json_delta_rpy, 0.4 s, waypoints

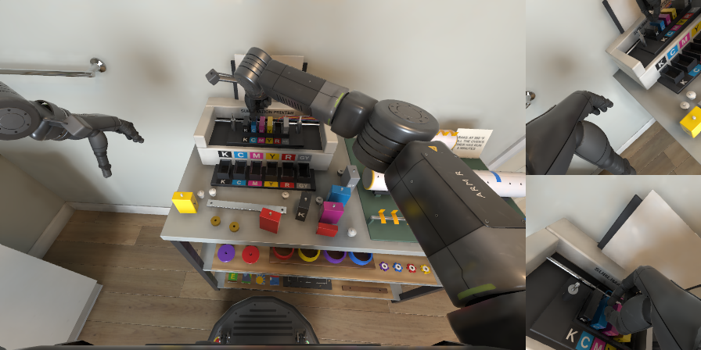R 651 31 150, 1 1 -100, 100 -6 1, 0, tips 15 39 122, 17 55 123, 6 44 73, -10 40 65, -21 39 59. L 439 342 191, 0 0 -100, -97 25 0, 96, tips 15 12 123, 21 -106 124, 4 -106 125, -13 -107 122, -28 -104 102. Base. Head 0 50. Camera 81 3 562, 62 0 -78, 0 -100 0

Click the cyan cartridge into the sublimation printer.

{"right": {"position": {"x": -2.3, "y": 0.5, "z": 1.2}, "rotation": {"roll": -0.1, "pitch": 0.1, "yaw": 0.3}, "thumb": {"thumb_x": 1.4, "thumb_y": 10.9, "thumb_z": -3.1}, "index": {"index_x": 2.1, "index_y": -10.9, "index_z": -4.4}, "middle": {"middle_x": 0.0, "middle_y": 0.0, "middle_z": -4.0}, "ring": {"ring_x": 0.0, "ring_y": -0.1, "ring_z": -3.9}, "little": {"little_x": 1.0, "little_y": 0.0, "little_z": -3.0}}, "left": {"position": {"x": -1.6, "y": 0.1, "z": 1.2}}, "base": {"forward": 0.3, "left": 0.0, "turn_left": 0.0}}
